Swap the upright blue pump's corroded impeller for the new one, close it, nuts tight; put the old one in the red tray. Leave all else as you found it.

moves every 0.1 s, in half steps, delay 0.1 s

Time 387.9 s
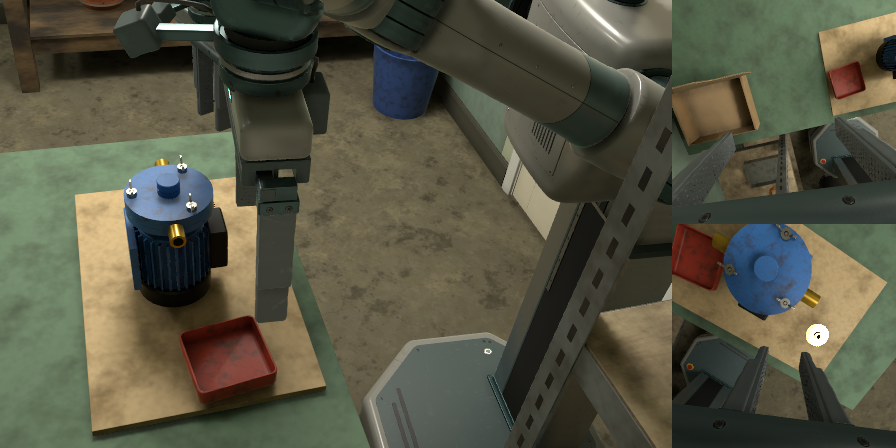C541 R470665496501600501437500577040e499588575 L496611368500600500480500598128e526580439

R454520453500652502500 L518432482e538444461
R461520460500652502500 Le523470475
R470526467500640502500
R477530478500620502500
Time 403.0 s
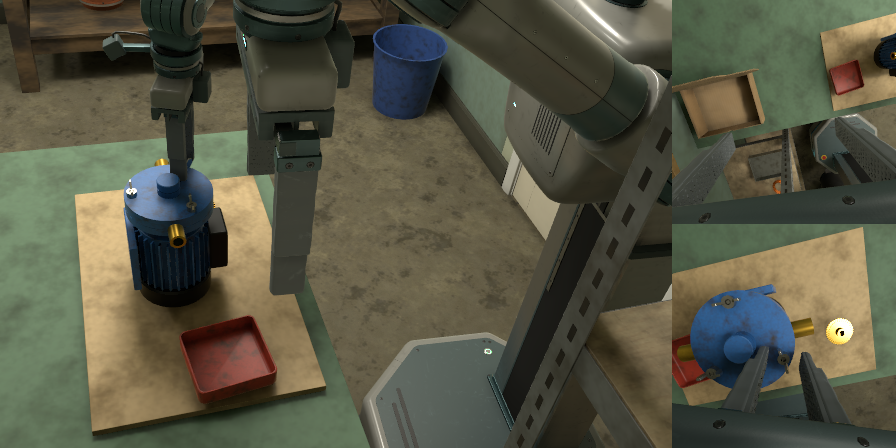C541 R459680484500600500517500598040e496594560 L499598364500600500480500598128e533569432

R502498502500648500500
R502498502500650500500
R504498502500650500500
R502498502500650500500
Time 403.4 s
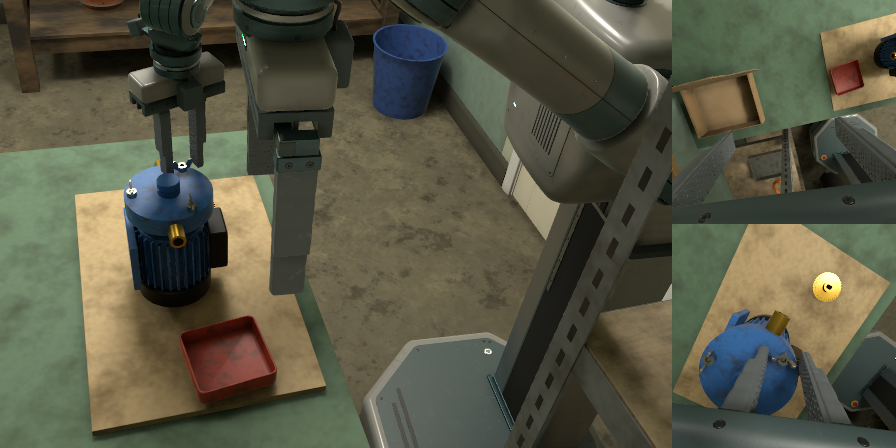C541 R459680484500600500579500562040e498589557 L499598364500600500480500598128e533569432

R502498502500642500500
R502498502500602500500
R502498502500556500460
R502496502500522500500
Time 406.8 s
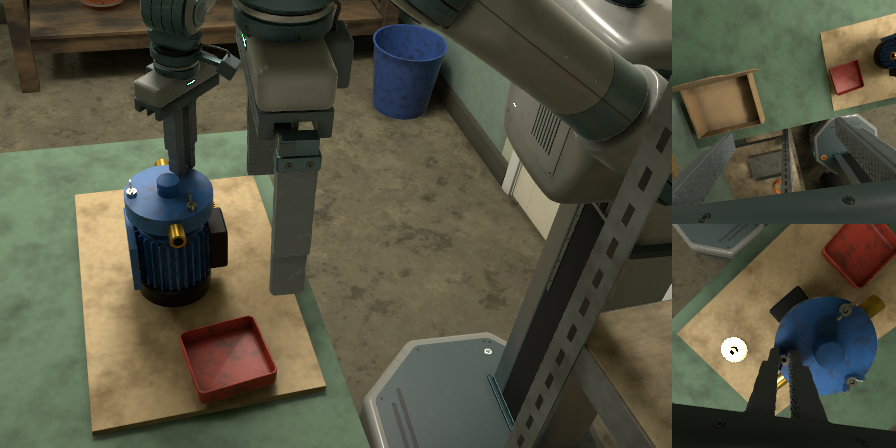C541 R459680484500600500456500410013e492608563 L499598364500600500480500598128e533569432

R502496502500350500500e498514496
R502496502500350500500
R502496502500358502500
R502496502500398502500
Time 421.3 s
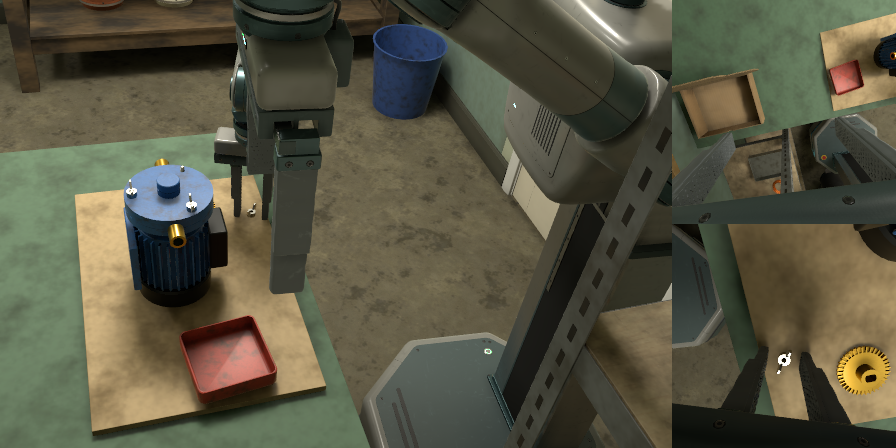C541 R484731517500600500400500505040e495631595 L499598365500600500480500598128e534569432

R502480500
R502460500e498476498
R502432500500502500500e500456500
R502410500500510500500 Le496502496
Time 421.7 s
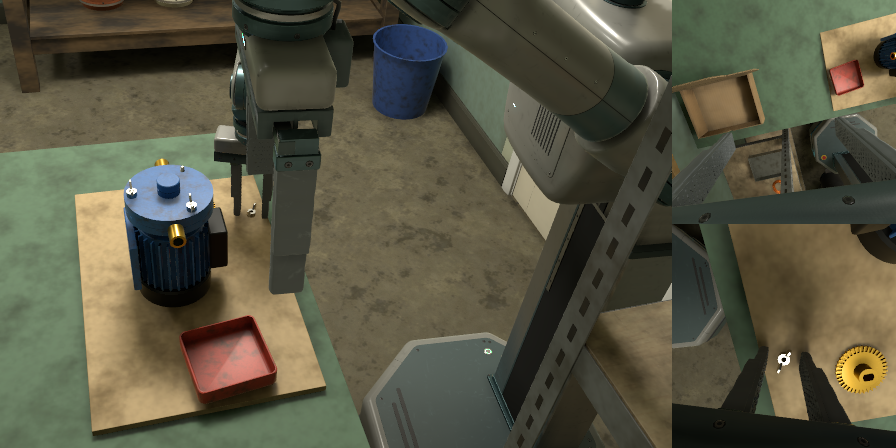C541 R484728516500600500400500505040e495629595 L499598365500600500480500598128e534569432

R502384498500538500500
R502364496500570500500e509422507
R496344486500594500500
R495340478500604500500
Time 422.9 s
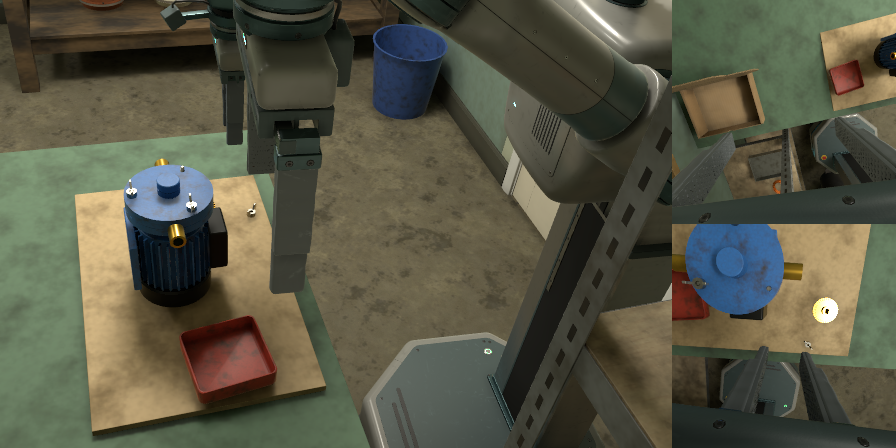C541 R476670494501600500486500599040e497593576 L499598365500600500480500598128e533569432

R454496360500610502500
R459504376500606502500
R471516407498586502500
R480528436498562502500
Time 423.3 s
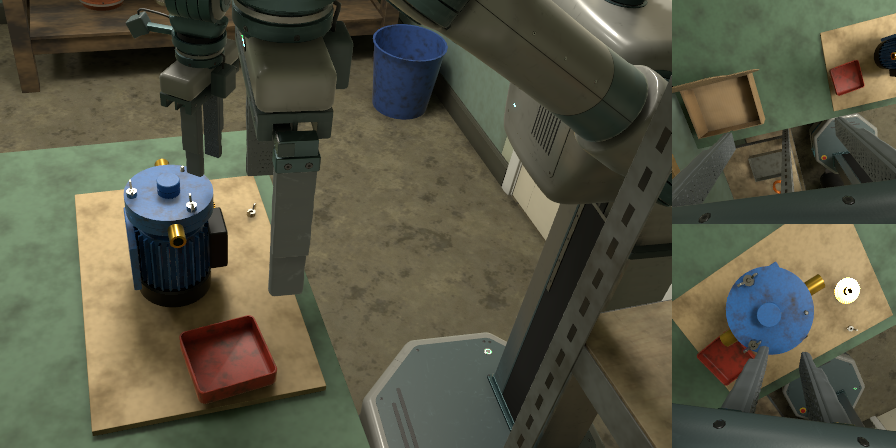C541 R469668470501600501545499589040e497592550 L498598364500600500480500598128e533569432

R488526467498534502500
R494516487
hold
hold
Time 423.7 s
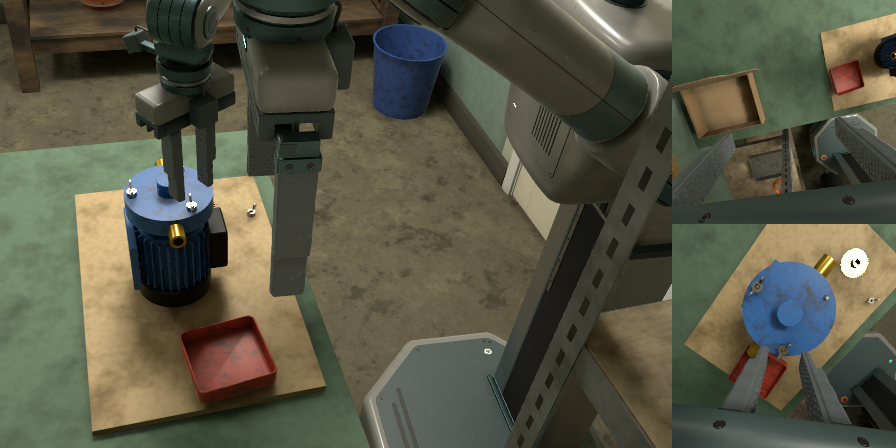C541 R466672462501600500567499574040e498594540 L499598364500600500480500598128e533569432

R502498502500500502500
hold
hold
R502516504
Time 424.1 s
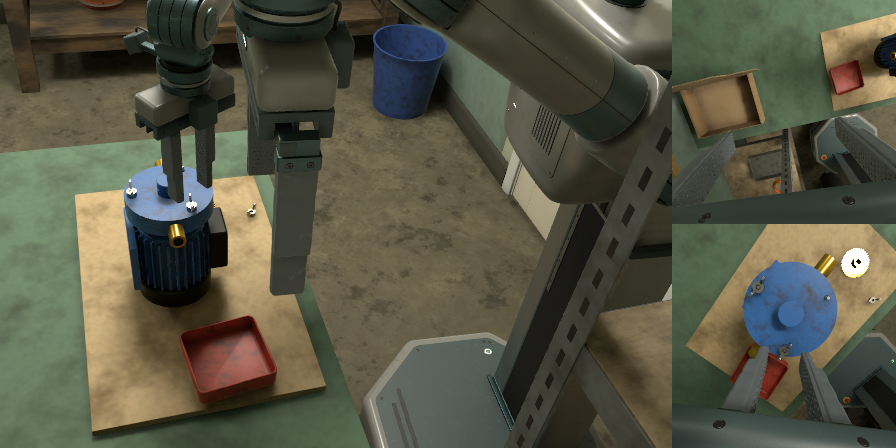C541 R466672461500600500568500573040e498594540 L499598364500600500480500598128e533569432

R503534506
R503548506
R502546504
R502532502
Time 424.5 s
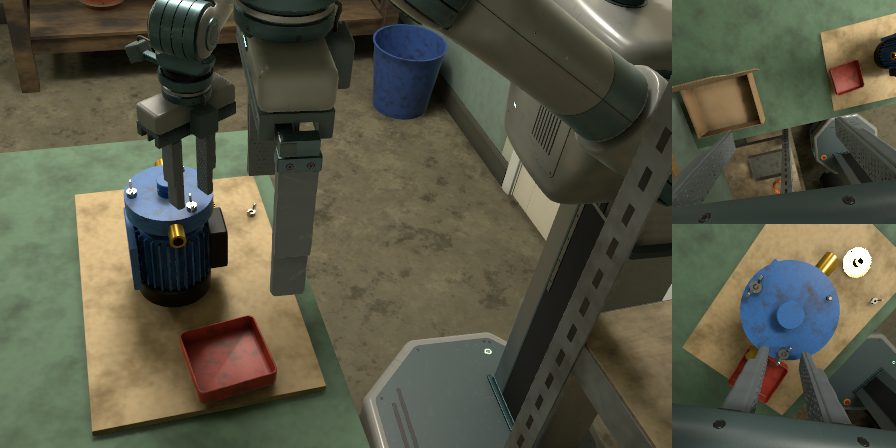C541 R466677462500600500568500573040e497596540 L499598364500600500480500598128e533569432

R502516502500500500460
hold
hold
hold
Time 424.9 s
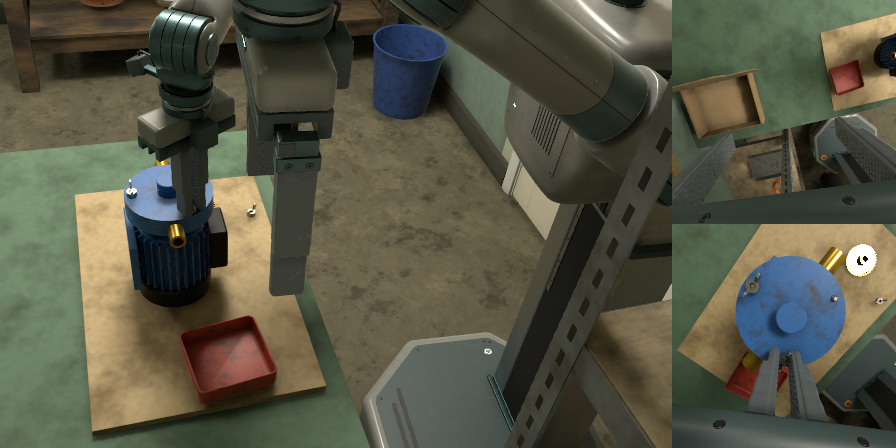C541 R466681462500600500568500573013e497599540 L499598364500600500480500598128e533569432

R502498502500492500500
R502498502500452500500
R502498502500406500500e496516500
R502498502500368500500
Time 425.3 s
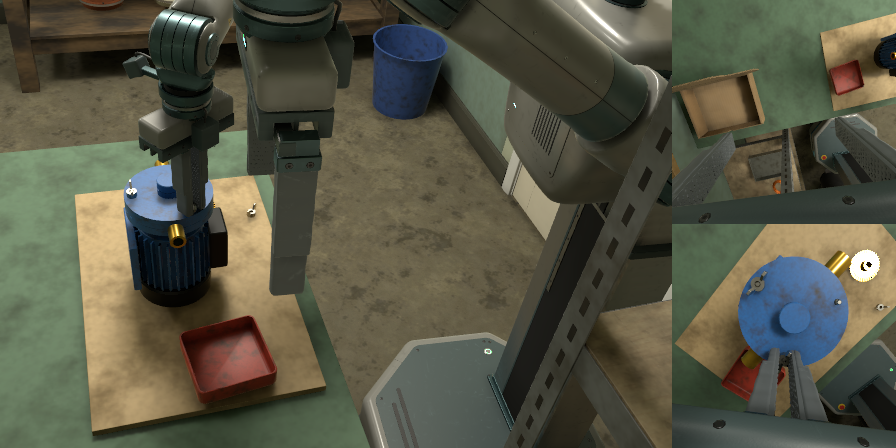C541 R466681462500600500558500581013e496599540 L499598364500600500480500598128e533569432

R502498502500352500500
R502498504500346500500
R502498504500346500500
R502498504500346500500
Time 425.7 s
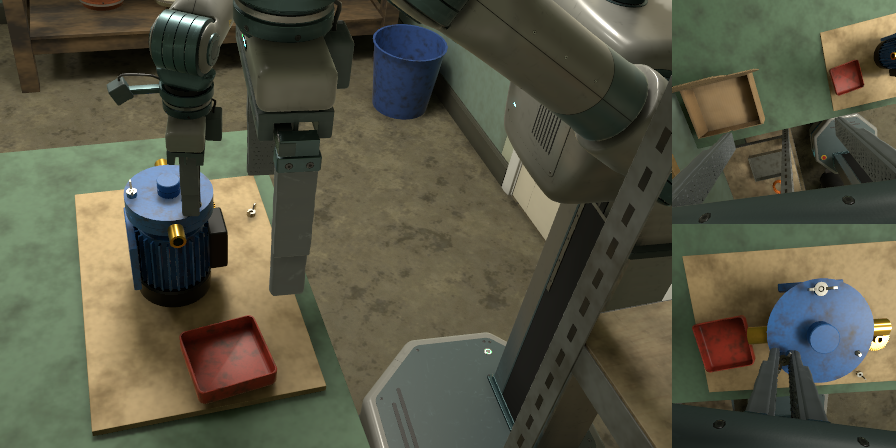C541 R466681462500600500481500598013e495602541 L499598364500600500480500598128e533569432

R502498504500346500500
R502498502500344500500
R502498502500344500500
R502498502500344500500
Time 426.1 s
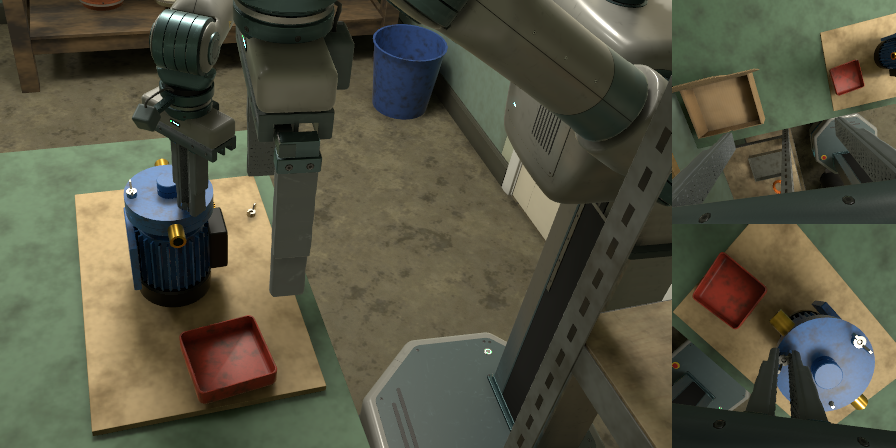C541 R466681462500600500413500549013e494606542 L499598364500600500480500598128e533569432

R502498504500346500500e495520494
R502498504502348500500
R502498504502350500500
R502498504502350500500
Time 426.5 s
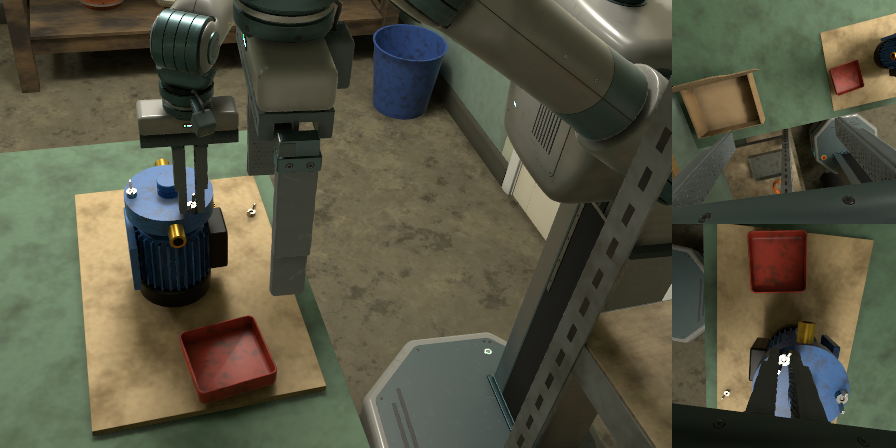C541 R466681462500600500406500465013e494609543 L499598364500600500480500598128e533569432

R502498504500352500500
R502498504500352500500
R502498504500352500500
R502496504500352500500
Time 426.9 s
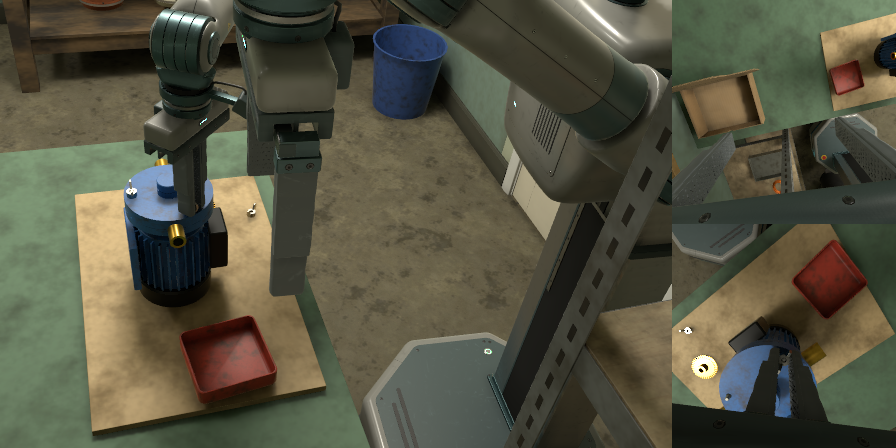C541 R466681462500600500463500407013e493611543 L499598364500600500480500598128e533569432

R502496502500352500500
R502496502500352500500
R502496502500352500500e501506494
R502496502500376500500
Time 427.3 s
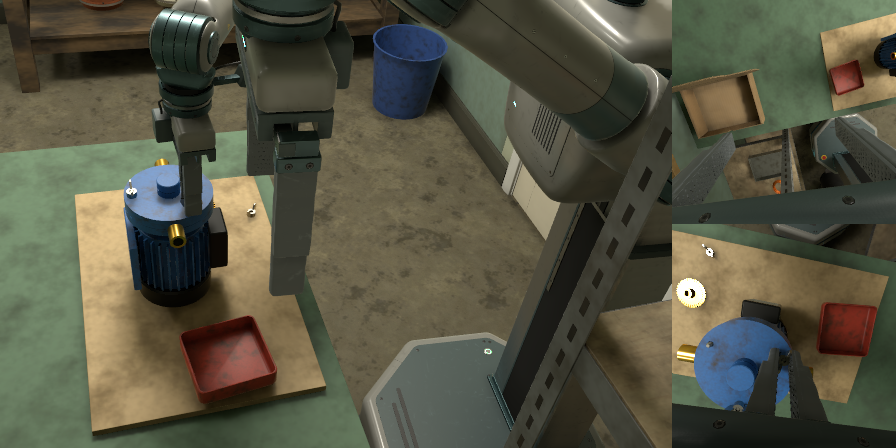C541 R466681462500600500543500410013e493614543 L499598364500600500480500598128e533569432

R502496502500420500500
R502498502500462500527
hold
R502498504
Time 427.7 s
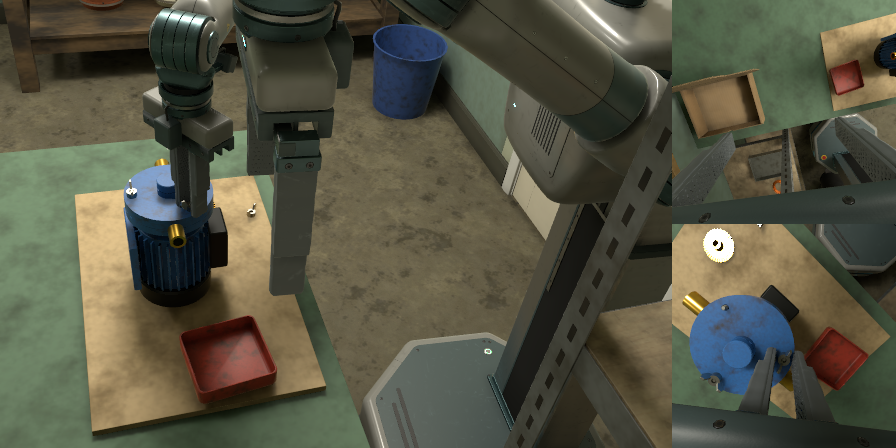C541 R466681462500600500578500438036e493614543 L499598364500600500480500598128e533569432

hold
hold
hold
R502498502
hold
hold
R502496504
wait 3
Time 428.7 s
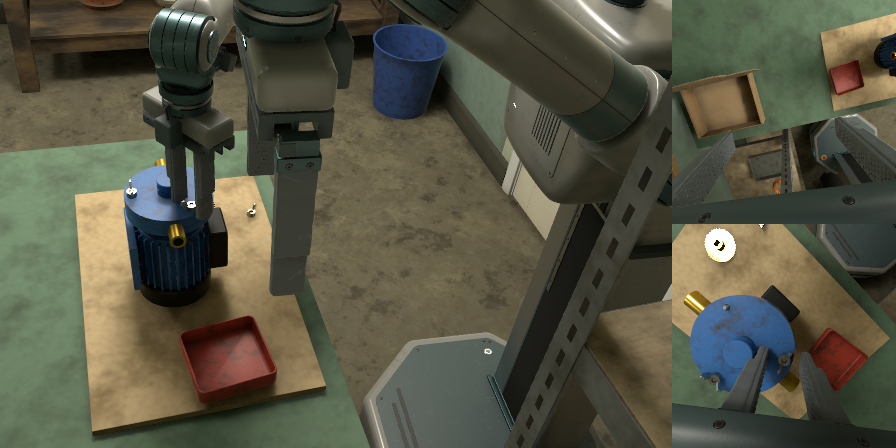C541 R466681462500600500579500438040e493614543 L499598364500600500480500598128e533569432

R502498502500548500500
R502498502500596500500
R502498502500634500500
R502498502500646500500
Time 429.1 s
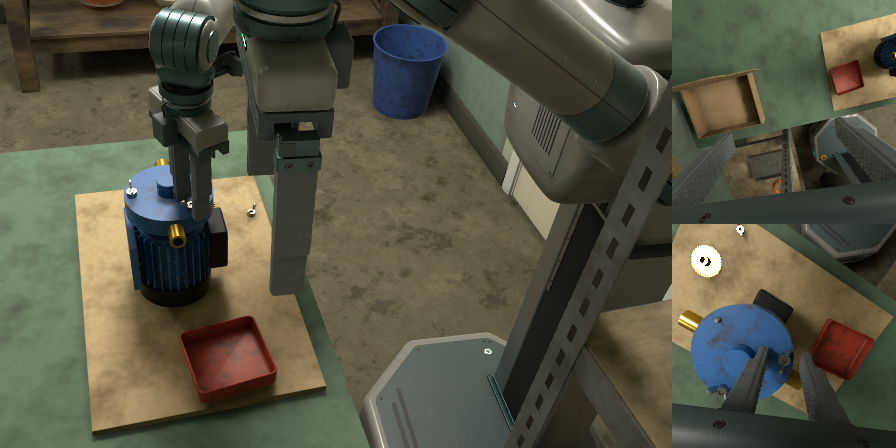C541 R466681462500600500557500418040e493613543 L499598364500600500480500598128e533569432

R502498502500650500500
R502498502500652500500
R502498502500652500500
R502498502500652500500
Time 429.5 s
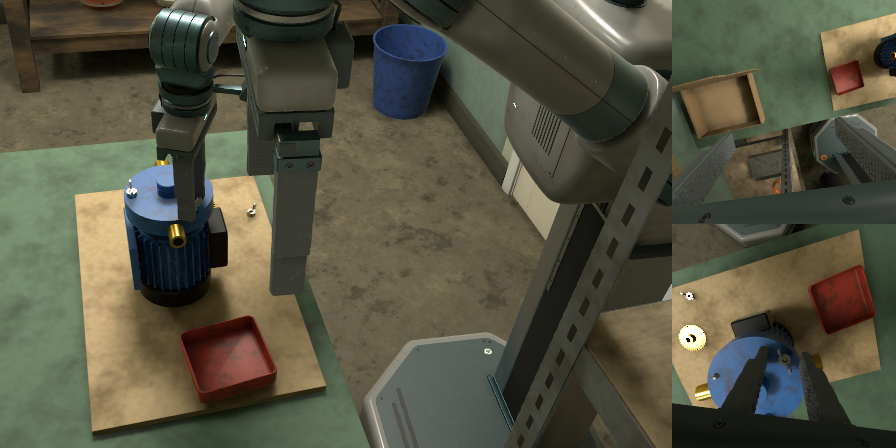C541 R466681462500600500476500403040e493612543 L499598364500600500480500598128e533569432

R502498504500652500500
R502498504500652500500e504484496
R502498504500652500500
R502496502500652500500
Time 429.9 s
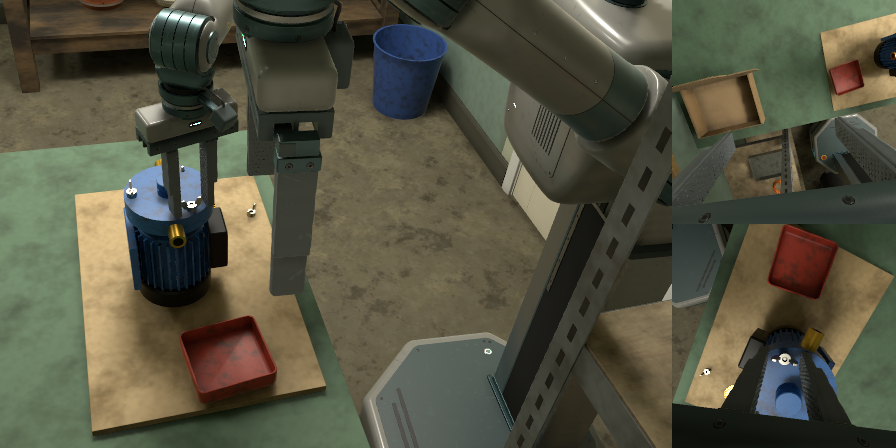C541 R466681462500600500417500445040e493610543 L499598364500600500480500598128e533569432

R502498502500652502500
R502498502500652502500
R502498502500652502500
R502496502498654500500
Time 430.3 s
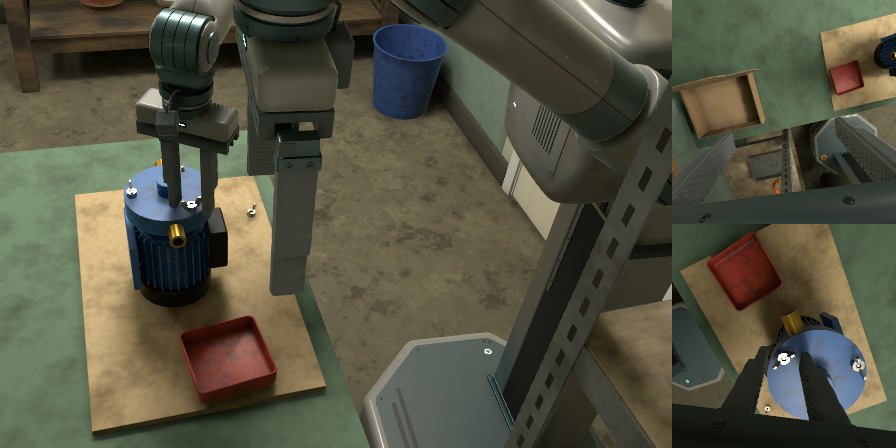C541 R466681462500600501407500537040e494607542 L499598364500600500480500598128e533569432

R504498502498654500500
R502498502498652500500e505480491
R502498502500652500500
R502498502500652500500
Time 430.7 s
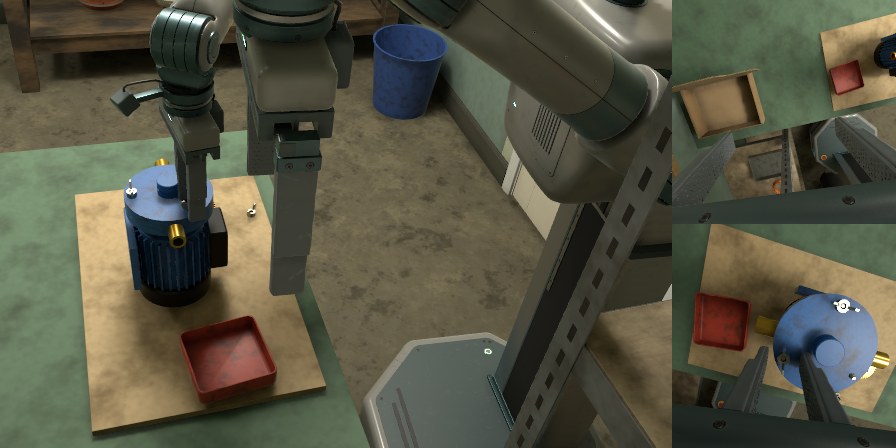C541 R466681462500600500467500594040e495604542 L499598364500600500480500598128e533569432

R502498502500652500500
R502498504500652500500
R502496504500652500500
R502498504500652500500
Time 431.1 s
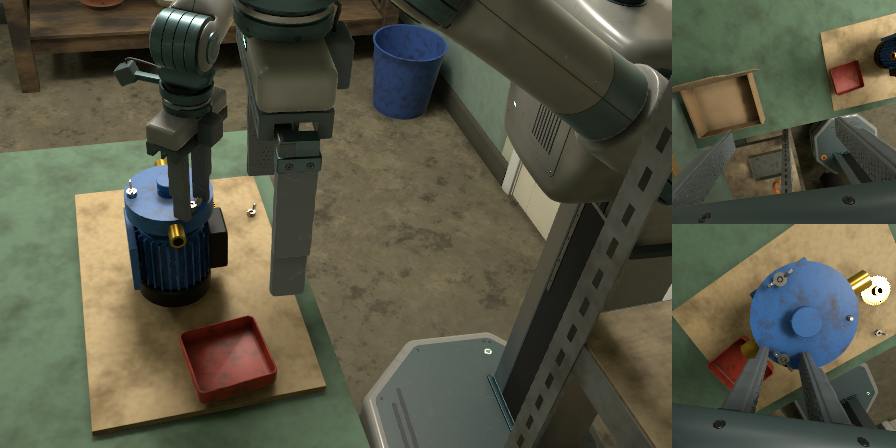C541 R466681462500600500550500587040e496600541 L499598364500600500480500598128e533569432

R502498502500650500500
R502498502500632500500
R502498502500608500500
R502498502500588500500e508486485
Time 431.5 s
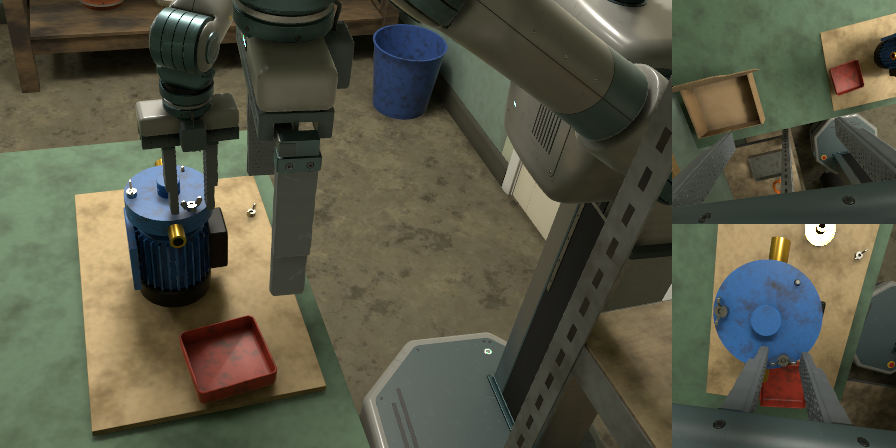C541 R466681462500600500597500524040e497596540 L499598364500600500480500598128e533569432

R502498502500578500500e514474480
R502496502500564500500e521462473
hold
R502496502500518500460
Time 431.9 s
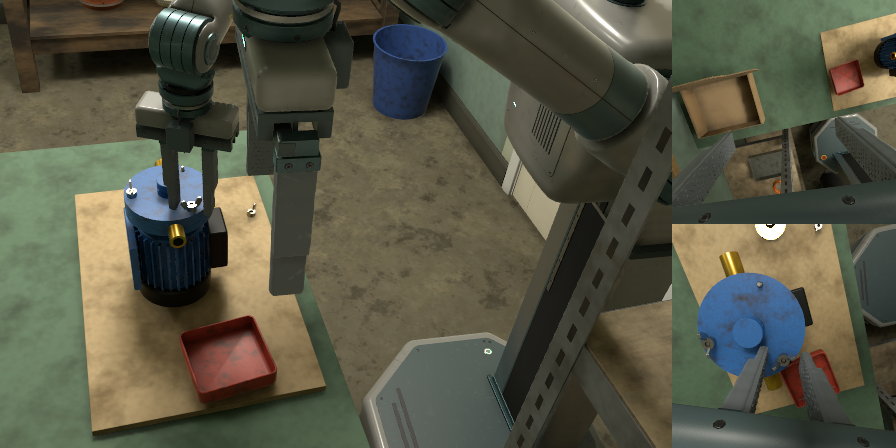C541 R466681462500600500599500486040e500591537 L499598364500600500480500598128e533569432

hold
hold
hold
hold
hold
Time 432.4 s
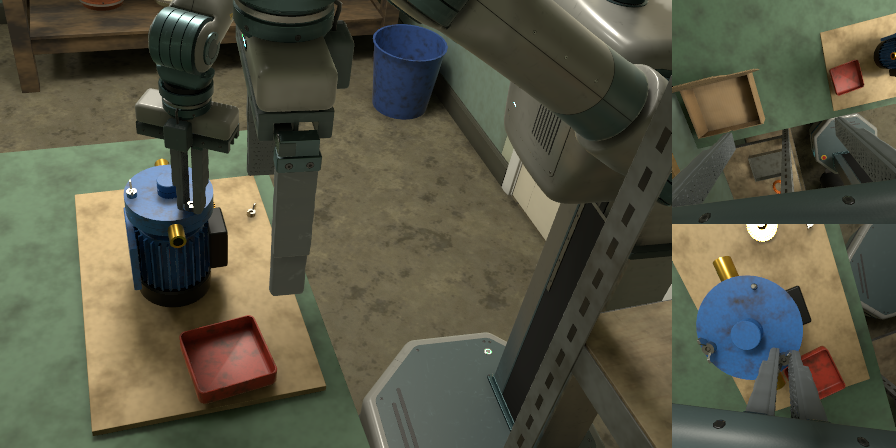C541 R466680462500600500597500478013e501588536 L499598364500600500480500598128e533569432

hold
hold
R503500506
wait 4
R502500504500454500500
R502500504500408500500
R502500504500370500500
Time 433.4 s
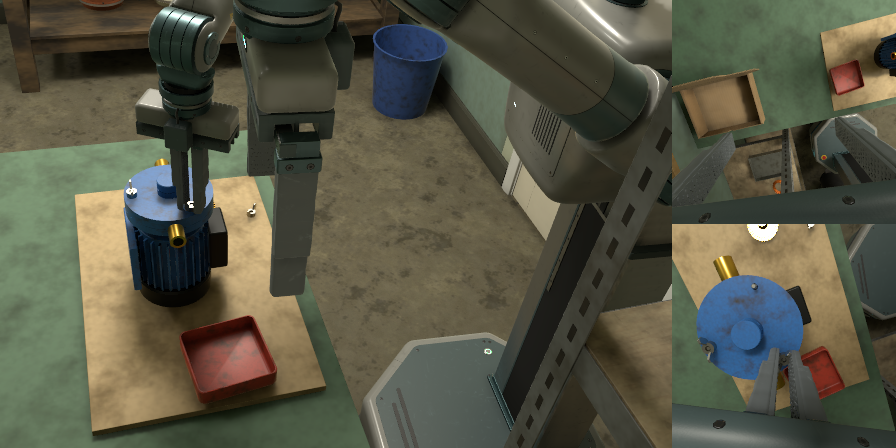C541 R466680462500600500598500478013e501589536 L499598364500600500480500598128e533569432

R503500506500356500500
R503500506500352500500
R503500506500350500500
R503500506500350500500
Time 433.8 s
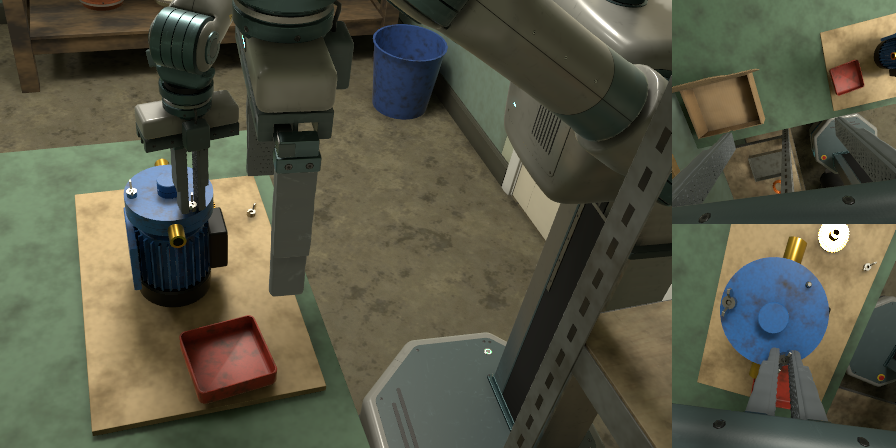C541 R466680462500600500584500554013e498593539 L499598364500600500480500598128e533569432

R505500506500350500500
R505500506500350500500e490530503
R505500506500350500500
R505500506500350500500
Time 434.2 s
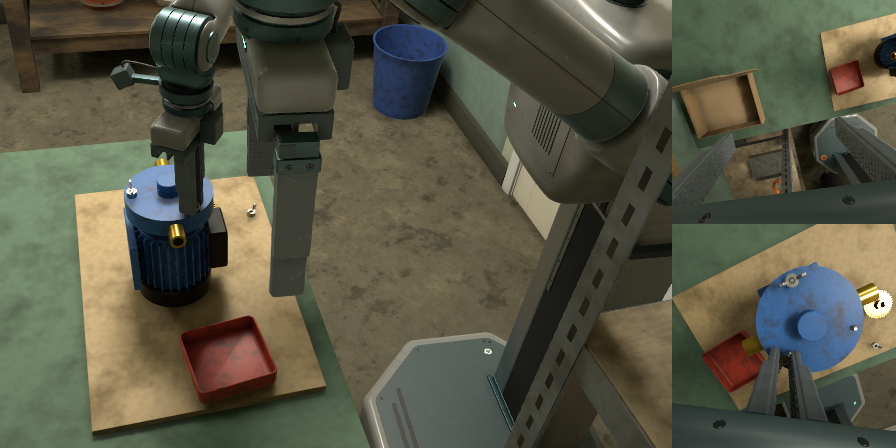C541 R466680462500600500517500599013e496598541 L499598364500600500480500598128e533569432

R505500506500350500500
R505500506500350500500
R503500506502350500500
R503500506502350500500
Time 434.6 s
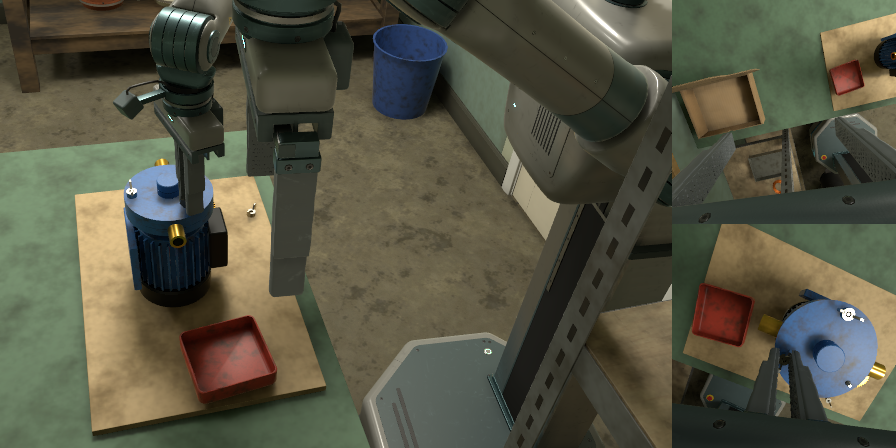C541 R466680462500600500438500579013e495602542 L499598364500600500480500598128e533569432

R503500506502350500500
R503500506502350500500
R503500506502350500500e498518496
R503500506502350500500
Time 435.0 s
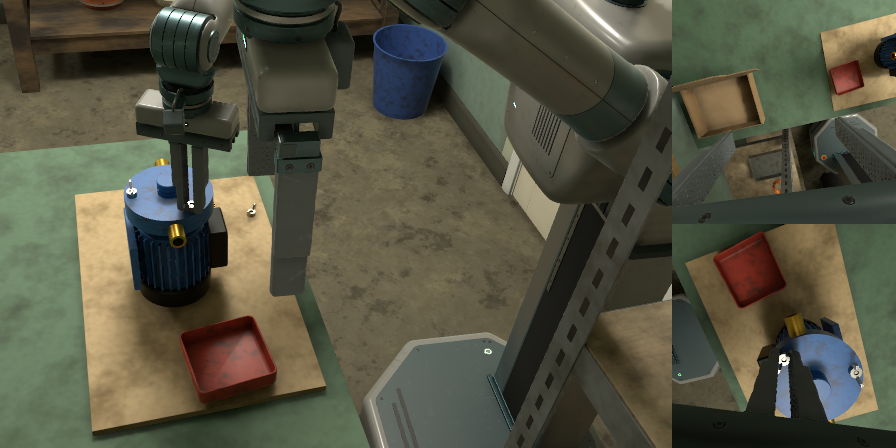C541 R466680462500600500400500507013e494606543 L499598364500600500480500598128e533569432

R503500506502350500500
R503500506502350500500
R503500506500350500500
R503500506500350500500
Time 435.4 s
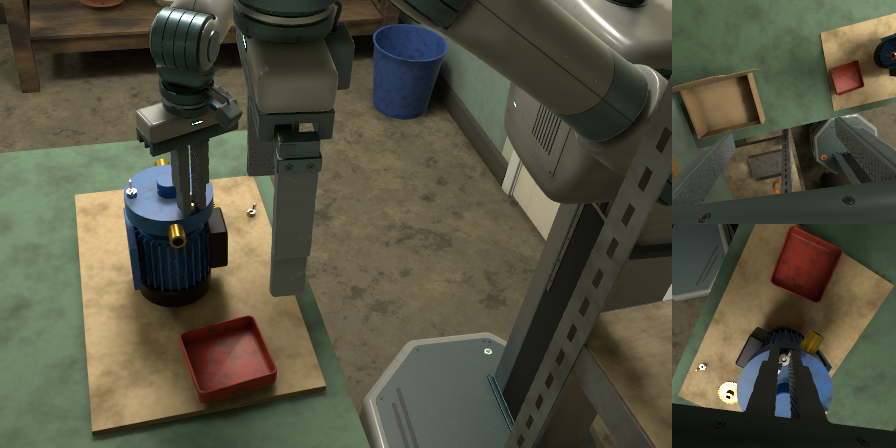C541 R466680462500600500428500431013e494608543 L499598364500600500480500598128e533569432

R503500506500350500500
R503500506500350500500
R503500506500350500500
R503500506500350500500
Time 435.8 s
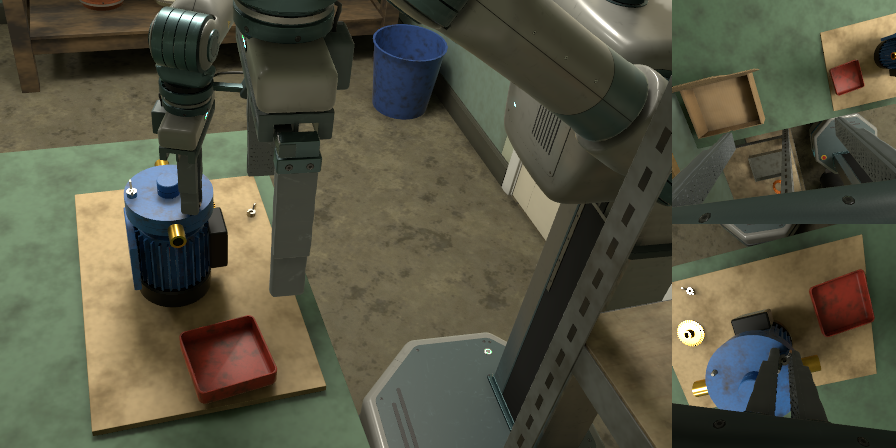C541 R466680462500600500492500400013e493611543 L499598364500600500480500598128e533569432

R503500506500358502500
R503500506500398502500
R503500506500442500527
hold
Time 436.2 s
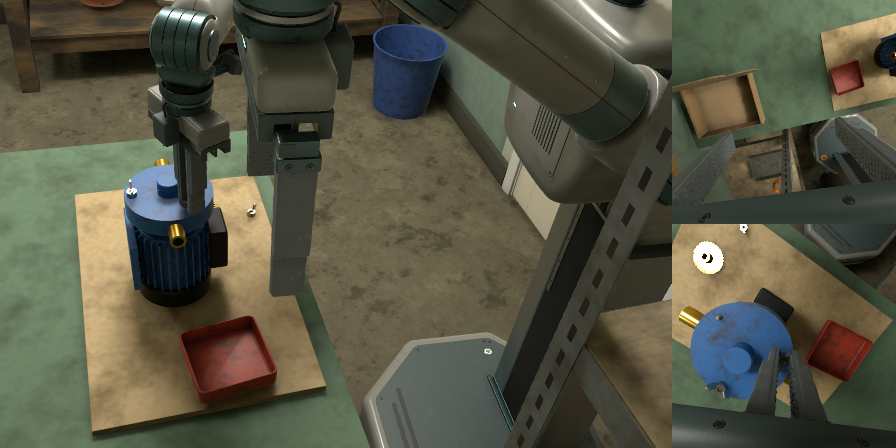C541 R466680462500600500567500426013e493613543 L499598364500600500480500598128e533569432

hold
hold
hold
hold
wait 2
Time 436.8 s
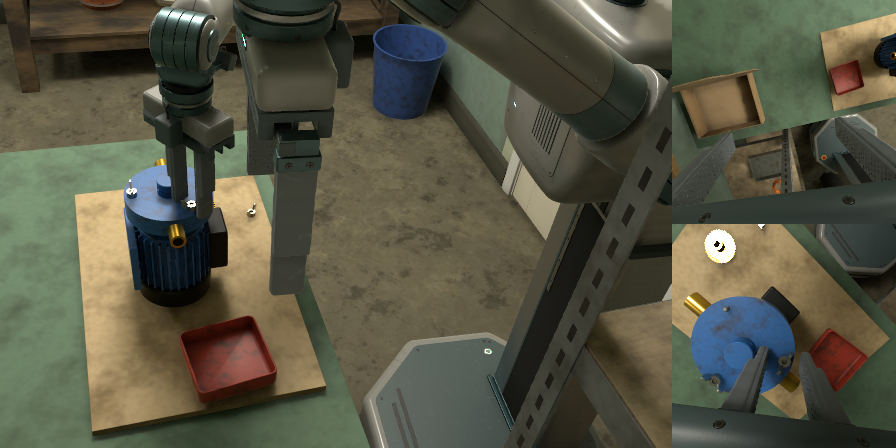C541 R466681462500600500578500438040e493614543 L499598364500600500480500598128e533569432

R502496500
hold
hold
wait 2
R502498504500546502500e502492496
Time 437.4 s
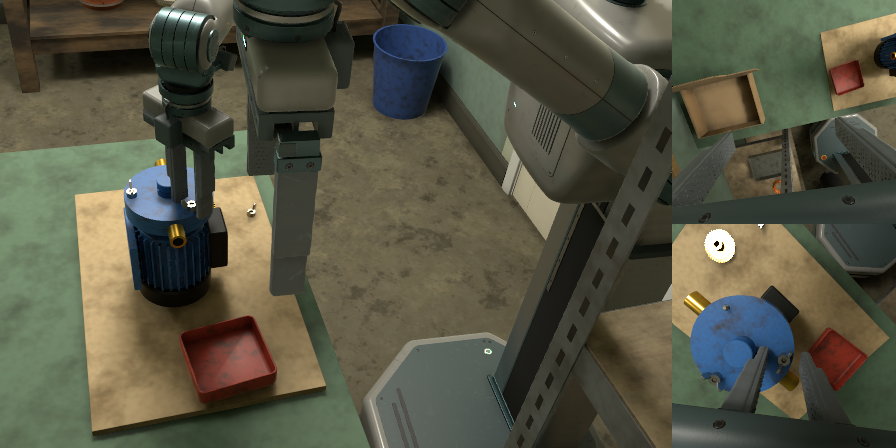C541 R466680462500600500578500438040e493614543 L499598364500600500480500598128e533569432

R502498504500592502500
R502498504500630500500
R502498502500644500500
R500498502500648500500
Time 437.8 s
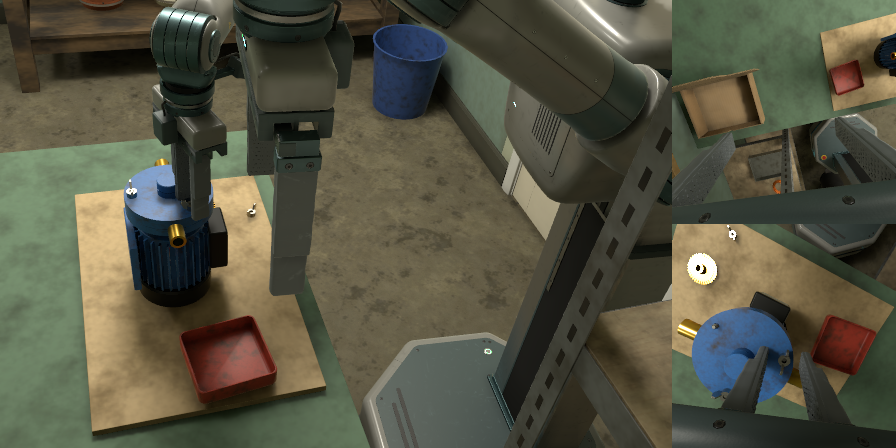C541 R466680462500600500549500413040e493612543 L499598364500600500480500598128e533569432

R502498502500650500500
R502498502500650500500
R502498502498650500500e504484498
R502498502498648500500
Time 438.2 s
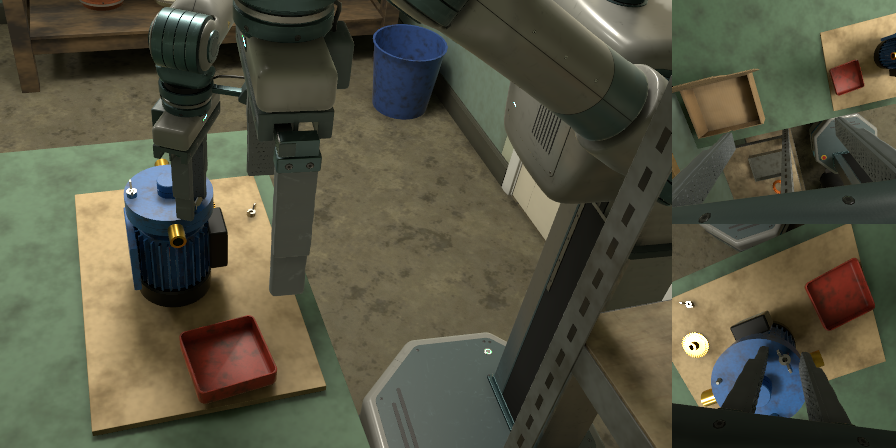C541 R466680462500600500468500405040e493610543 L499598364500600500480500598128e533569432

R502496502498648500500
R502496504500648500500
R502498502500650500500
R502498502500650500500
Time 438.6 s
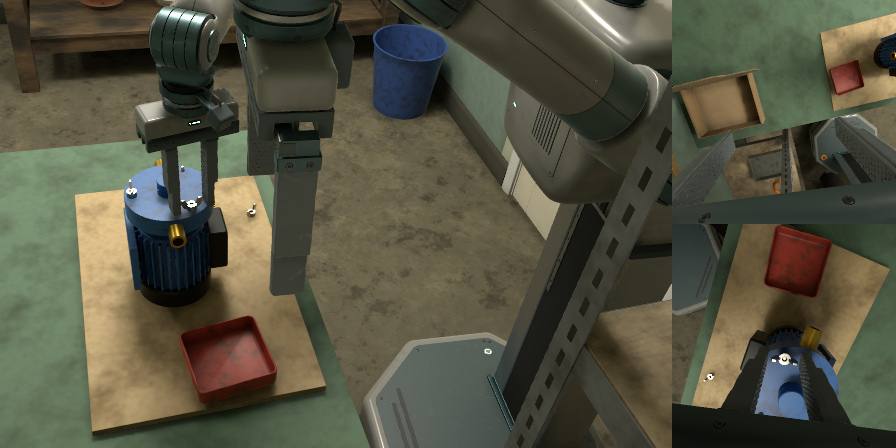C541 R466680462500600500408500460040e494607543 L499598364500600500480500598128e533569432

R502498502500650500500
R502498504500650500500
R502498502500648500500e507480491
R502498502500648500500
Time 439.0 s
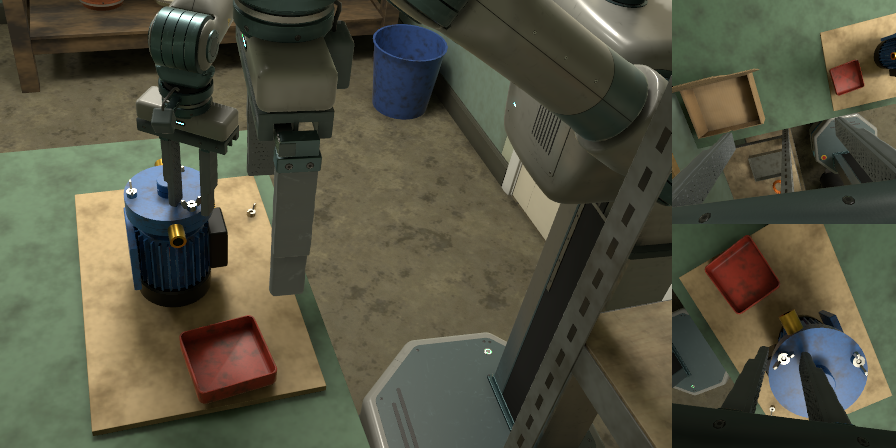C541 R466680462500600500405500532040e495605542 L499598364500600500480500598128e533569432

R502496502500648502500
R502498502500650502500
R502498502500650502500
R502498502500650500500
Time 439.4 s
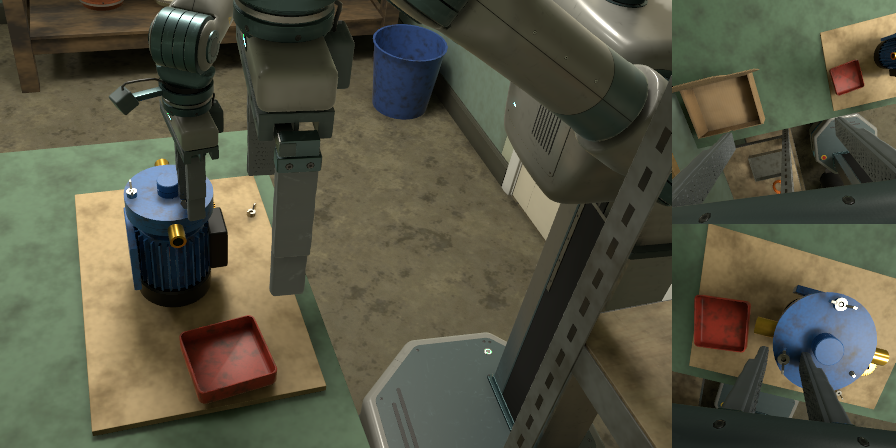C541 R466680462500600500470500595040e496600541 L499598364500600500480500598128e533569432

R502498504500650500500
R502496504498648500500
R502498502498648500500
R502498502500648500500e512476482
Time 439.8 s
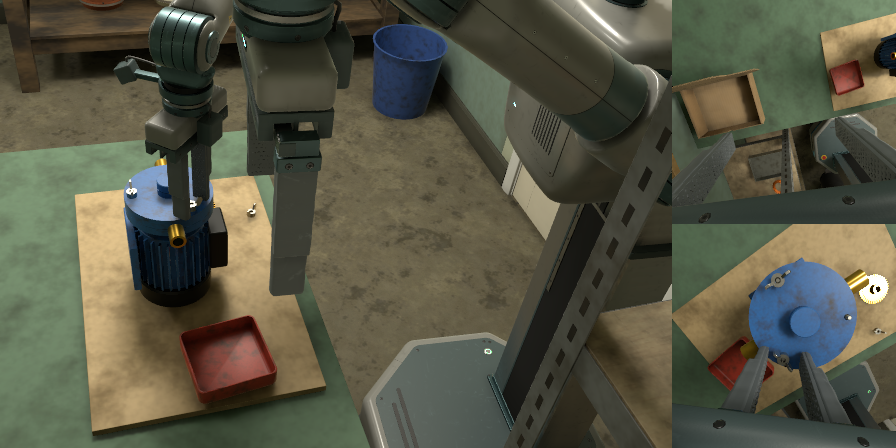C541 R466680462500600500551500586040e497596540 L499598364500600500480500598128e533569432

R502498502500646500500
R502496502500630500500
R502498504500610500500
R502498504500594500500e516474478
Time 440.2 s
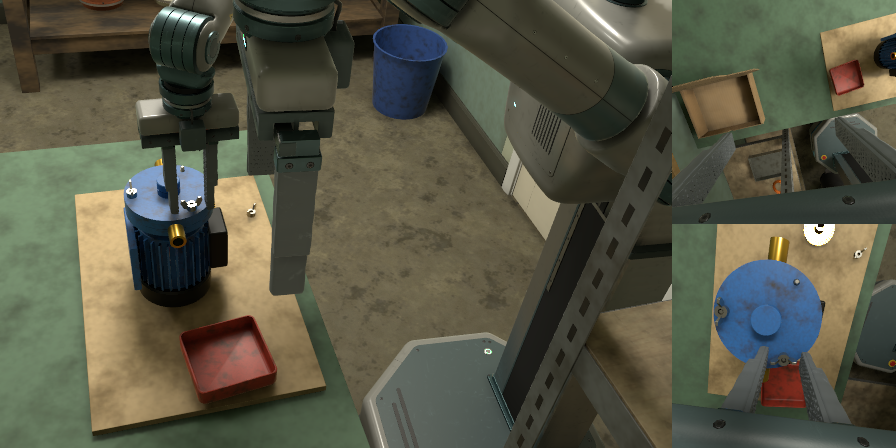C541 R466680462500600500598500522040e499591538 L499598364500600500480500598128e533569432

R502498504500574500500e521466469
R502496502500546500500
R502496502500522500460
hold
